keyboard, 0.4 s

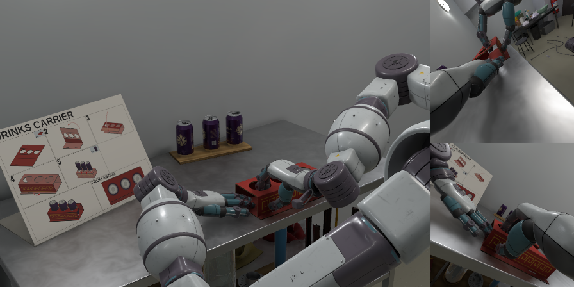R 126 681 1298, -31 83 47, -45 -56 69, 27, tips 21 34 153, 30 82 155, 6 82 154. L -13 775 1268, 19 97 16, -76 25 -59, 36, tips 73 -128 92, 38 -177 119, 6 -191 124. Base. Camera 1530, -1 37 93, 100 2 0

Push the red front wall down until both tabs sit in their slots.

R> f6 w1 x15 L> x15
